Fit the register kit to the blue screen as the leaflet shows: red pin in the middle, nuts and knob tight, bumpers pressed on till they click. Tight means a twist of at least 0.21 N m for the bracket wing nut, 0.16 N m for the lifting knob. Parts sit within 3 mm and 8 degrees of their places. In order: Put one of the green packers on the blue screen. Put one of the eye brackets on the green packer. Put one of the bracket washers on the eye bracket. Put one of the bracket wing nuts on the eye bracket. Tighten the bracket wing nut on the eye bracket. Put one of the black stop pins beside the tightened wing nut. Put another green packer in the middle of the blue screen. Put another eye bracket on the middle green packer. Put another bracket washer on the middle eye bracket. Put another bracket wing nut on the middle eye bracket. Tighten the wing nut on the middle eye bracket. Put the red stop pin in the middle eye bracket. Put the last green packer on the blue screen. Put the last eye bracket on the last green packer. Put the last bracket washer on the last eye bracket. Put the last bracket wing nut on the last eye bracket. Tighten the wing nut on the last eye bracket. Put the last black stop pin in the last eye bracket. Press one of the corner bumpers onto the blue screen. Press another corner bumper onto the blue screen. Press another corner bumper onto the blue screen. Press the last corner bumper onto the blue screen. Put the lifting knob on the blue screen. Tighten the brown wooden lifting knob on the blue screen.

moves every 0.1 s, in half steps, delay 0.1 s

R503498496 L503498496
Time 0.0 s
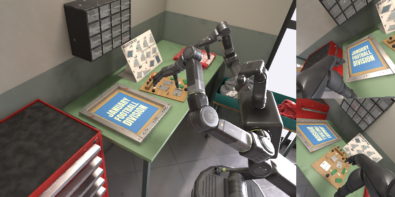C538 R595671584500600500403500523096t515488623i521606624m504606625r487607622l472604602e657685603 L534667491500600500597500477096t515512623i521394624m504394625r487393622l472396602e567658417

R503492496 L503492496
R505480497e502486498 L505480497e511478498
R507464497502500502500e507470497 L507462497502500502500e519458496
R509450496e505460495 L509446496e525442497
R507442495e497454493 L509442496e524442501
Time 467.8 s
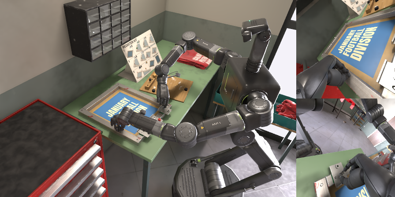C538 R538727521499600500520500402007t515531624i516563625m507543574r490540566l479539560e575653600 L475736474498600501547501412000t513452621i521455623m505451624r488449622l472412610e552682416

R496502497500404500500
R498508500500416500500e451508439
R496516499500434500500
R496522499
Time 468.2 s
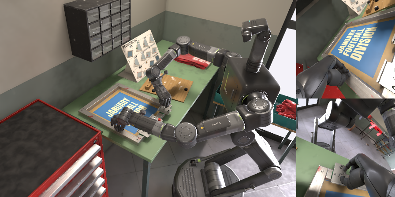C538 R538727521500600499574500433007t515531624i516563625m507543574r490540566l479539560e565656589 L475736474498600501547501412000t513452621i521455623m505451624r488449622l472412610e552682416

R498526500502498500500
R498518502502538500500
R498510502500568500500e536498548
R498502502500588500500e546490558
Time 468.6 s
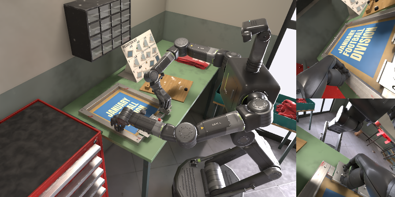C538 R538732521499600500578501438007t515531624i516563625m507543574r490540566l479539560e563658587 L475736474498600501547501412000t513452621i521455623m505451624r488449622l472412610e552682416

R498500500500594500500
R498500500500594500500
R498500500498594500500i499499500e548476546
R498500500498588500500
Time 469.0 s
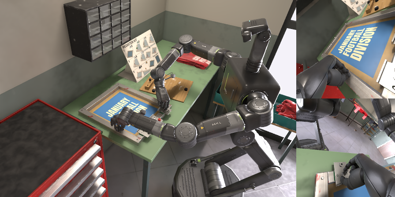C538 R538732521500600501530501405008t514531624i516563625m507543574r490540566l479539560e572656598 L475736474498600501547501412000t513452621i521455623m505451624r488449622l472412610e552682416

R496498499500580500500
R496500499500572500500
R496500497500564500500i500498500
R496500497498556500500
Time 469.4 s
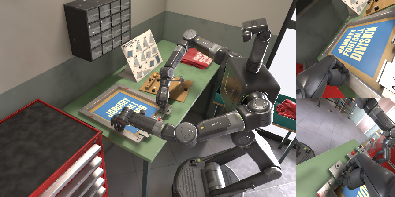C538 R538732521500600501476501403008t515531624i515564626m507543574r490540566l479539560e578649603 L475736474498600501547501412000t513452621i521455623m505451624r488449622l472412610e552682416

R496500497500552500500i500498500
R498500500500554500500
R496500499500564500500
R496500501500574500500
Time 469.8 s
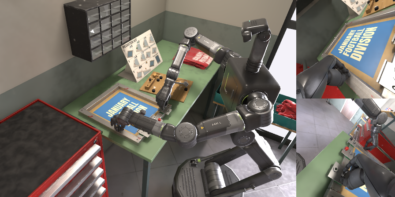C538 R538732521500600501444500417008t514530624i515563626m507543574r490540566l479539560e579646604 L475736474498600501547501412000t513452621i521455623m505451624r488449622l472412610e552682416

R494500501500584500500i500498499
R494500499500590500500
R494500499500594500500i500497499e458536465
R494500499500594500500
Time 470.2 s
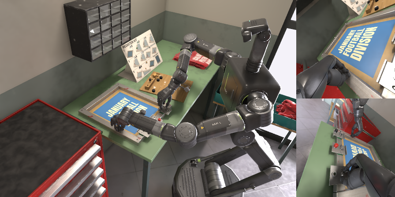C538 R538732521501600500410501457007t515531624i515563626m507543574r490540566l479539560e579658604 L475736474498600501547501412000t513452621i521455623m505451624r488449622l472412610e552682416

R494500501502594500500
R498500500502594500500e438534431
R498500502502594500500
R498500500502594500500e447534425
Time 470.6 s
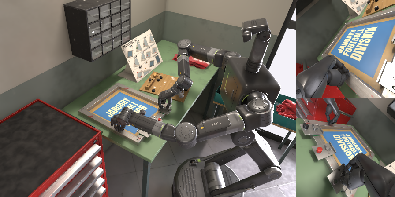C538 R538732521500600499402500517007t515531624i515562625m507543574r490540566l479539560e569664594 L475736474498600501547501412000t513452621i521455623m505451624r488449622l472412610e552682416

R498502500502596498500i499500500e448516423
R498502500502588498500e451486425
R498500502502560498500t500500501
Re486486479
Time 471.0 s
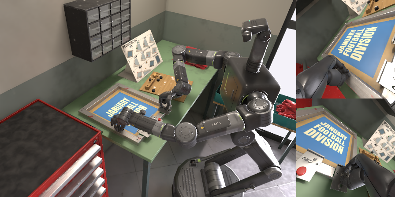C538 R538732521500600500430500571007t515531624i515562625m507543574r490540566l479539560e559667579 L475736474498600501547501412000t513452621i521455623m505451624r488449622l472412610e552682416

R498502502500506500500
Rt501501500
hold
R498500500t501501499i500501500
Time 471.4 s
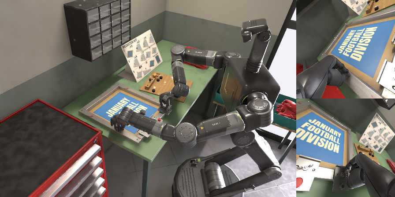C538 R538732521499600500438500579007t515530625i515562625m507543574r490540566l479539560e557666576 L475736474498600501547501412000t513452621i521455623m505451624r488449622l472412610e552683416

R498498500500492498500
R498492500500476498500
R496486501500456500500
R496480501500436500500i499500500e523462547
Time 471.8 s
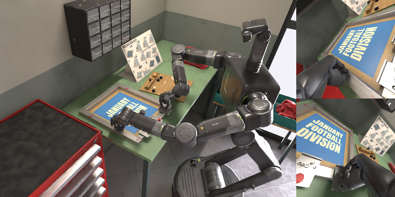C538 R538731521500600500431500573007t515531624i515563625m507543574r490540566l479539560e558665577 L475736474498600501547501412000t513452621i521455623m505451624r488449622l472412610e552683416

R496482501500420500500e535456562
R498484500500408500500e547458570
R498490500498402500500i500500499e562464581
R498494500498402500500i500500499e568472578
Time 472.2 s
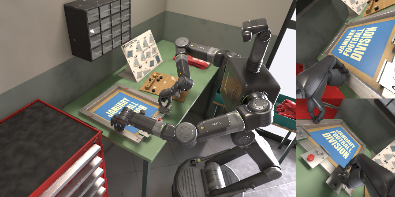C538 R538728521500600501404500527007t515531624i515563625m507543574r490540566l479539560e564657588 L475736474498600501547501412000t513452621i521455623m505451624r488449622l472412610e552682416

R496498499498402500500i500501500
R498500500498402500500i500501501
R496500499498404500500i500500501e554466545
R498502500498406500500
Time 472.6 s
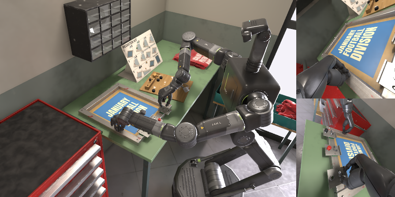C538 R538727521500600501407501463007t515532624i515563625m507543574r490540566l479539560e576653601 L475736474498600501547501412000t513452621i521455623m505451624r488449622l472412610e552683416

R496500499498416500500
R494500499498434500500
R494498499498450500500e488442477
R496500497500458500500
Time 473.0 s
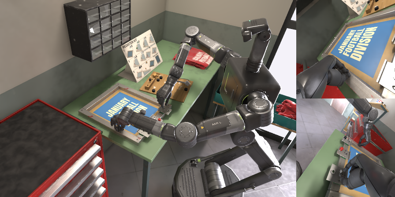C538 R538727521500600500437500422007t515532624i515563626m507543574r490540566l479539560e580644604 L475736474498600501547501412000t513452621i521456623m505451624r488449622l472412610e552682416

R494500499500462500500
R492500500500460500500e489484486
R492500500500456500500e500536510
R498502498500454498500e507570528
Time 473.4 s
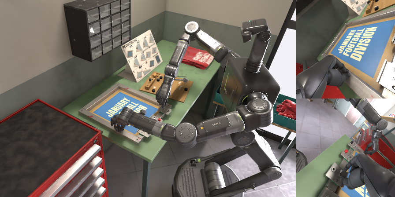C538 R537727521499600500460500408007t515532624i515563626m507543574r490540566l479539560e577635599 L475736474498600501547501412000t513452621i521455623m505451624r488449622l472412610e552683416

R500502500500452498500
R498500500500442500500e497572507
R496500499500424500500
R498502500500410500500
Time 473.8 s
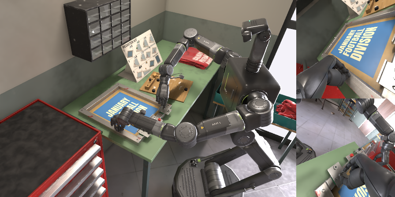C538 R538727521500600500494500400007t515532624i515563626m507543574r490540566l479539560e578647603 L475736474498600501547501412000t513452621i521456623m505451624r488449622l472412610e552682416

R496500497500404500500
R496500497500402500500e447518447
R496500497500402498500
R496504499500410498500e447506437
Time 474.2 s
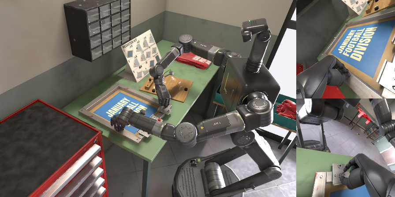C538 R538727521499600500554500416007t515532624i515563626m507543574r490540566l479539560e570655596 L475736474498600501547501412000t513452621i521456623m505451624r488449622l472412610e552682416

R498514500500428498500
R496520499502456500500 L505536495
R498524500502488500500
R498522500500524500500
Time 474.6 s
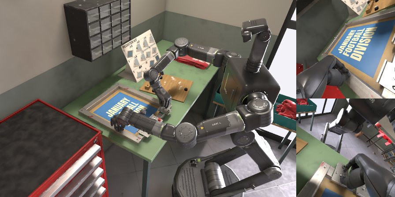C538 R538730521500600500583500445007t515532624i515563626m507543574r490540566l479539560e562657586 L475736474498600501547501412000t513452621i521456623m505451623r488449622l472412610e552682416

R498514502500560500500e532500543
R496504501500584500500e546490558
R496498499500592500500
R498500500500594500500
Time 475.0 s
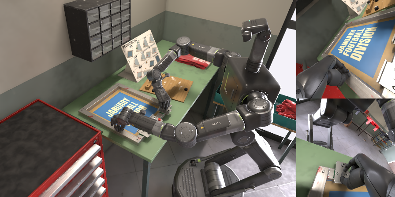C538 R538732521500600500556500417007t515531624i515563626m507543574r490540566l479539560e567658592 L475736474498600501547501412000t513452621i521456623m505451623r488449622l472412610e552682416

R498500500500596500500e553478553
R498500500498592500500t501500500
R496500499498582500500e532460526
R496500499500574500500
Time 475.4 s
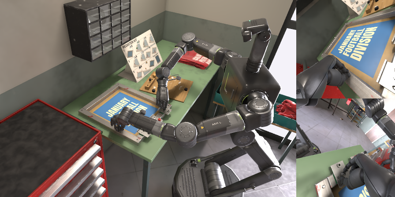C538 R538732521500600500498500400008t515531624i516563626m507543574r490540566l479539560e576654601 L475736474498600501547501412000t513452621i521456623m505451623r488449622l472412610e552682416

R496500499500568500500
R498500498500560500500i499499499e509474504
R498500498500556500500
R498500500500558500500
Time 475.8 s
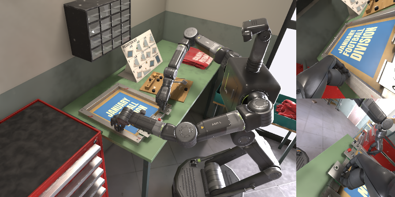C538 R538732521500600500457500410008t515530624i515563625m507543574r490540566l479539560e579646603 L475736474498600501547501412000t513452621i521456623m505451624r488449622l472412610e552682416

R496500499500566500500t500501500
R494500499500572500500
R494500499500582500500e494548499
R494500501500590500500i500498500
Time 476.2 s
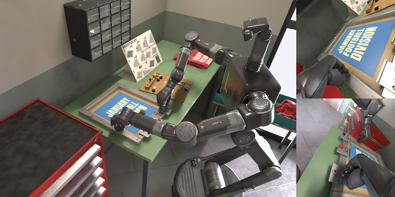C538 R538732521500600500423501436008t515530624i515564625m507543574r490540566l479539560e581653605 L475736474498600501547501412000t513452621i521456623m505451623r488449622l472412610e552682417

R494500499500594500500
R494500501500596500500
R494500501502594500500e438532439
R496500501502596500500
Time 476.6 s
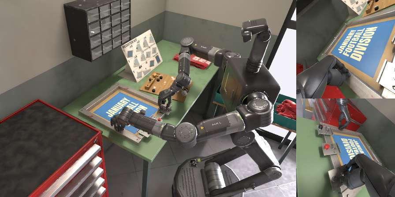C538 R538732521500600499400500492007t515531624i515562625m507543574r490540566l479539560e575662601 L475736474498600501547501412000t513452621i521456623m505451623r488449622l472412610e552682416

R496500499502594500500e438528423
R498502500502594500500
R498502500502594498500e450518423
R498502500500592498500t501500500e451494425
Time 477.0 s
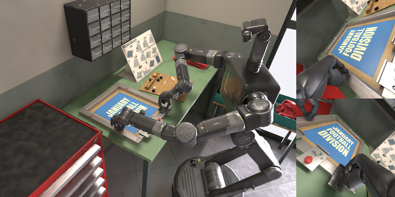C538 R538732521500600499415500552007t514531624i515562625m507543574r490540566l479539560e564668587 L475736474498600501547501412000t513452621i521456623m505451623r488449622l472412610e552682416

R496500501502562498500e465478448
R498500502502530500500
hold
hold
